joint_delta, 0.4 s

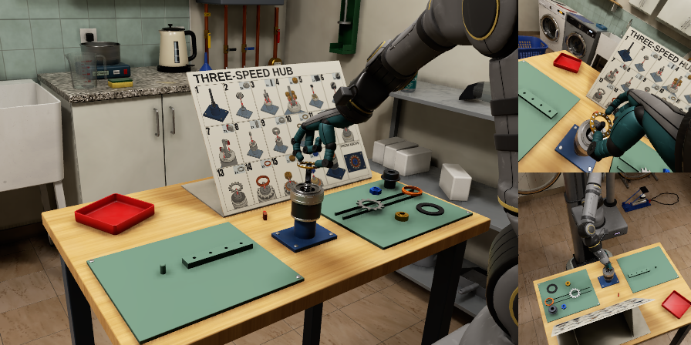R joints -29 11 -55 109 52 48 -49, 490 -63 137, -4 30 -95, 100 1 -4, 22, tips 13 16 91, 14 62 92, 5 38 53. Torso joints 530. Base. Camera -108 461 422, 76 -54 -36, -57 -82 3

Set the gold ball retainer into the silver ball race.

R539540534536584474413485t500504498i501494499m500500501 B500500500
